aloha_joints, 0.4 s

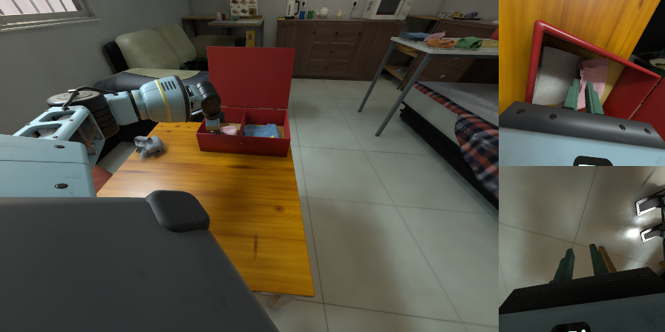R joints 88 63 -70 126 62 -80 -14, 427 -269 486, 2 7 -100, -96 27 0, 30. L joints 98 80 -61 89 61 -73 -26, 557 642 602, 25 35 -90, 56 71 43, 14. Torso joints 131. Base. Head 50 45. Camera 259 62 1015, 45 54 -71, 77 -64 0
[1.713, 1.404, -1.061, 1.545, 1.072, -1.270, -0.457, 0.12, 1.529, 1.101, -1.224, 2.203, 1.088, -1.402, -0.237, 0.27, 0.131, 0.000, 0.000, 0.000, 0.874, 0.787]

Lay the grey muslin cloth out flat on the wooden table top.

[1.718, 1.413, -1.054, 1.562, 1.075, -1.285, -0.453, 0.12, 1.529, 1.101, -1.224, 2.203, 1.088, -1.402, -0.237, 0.27, 0.131, 0.000, 0.000, 0.000, 0.873, 0.787]
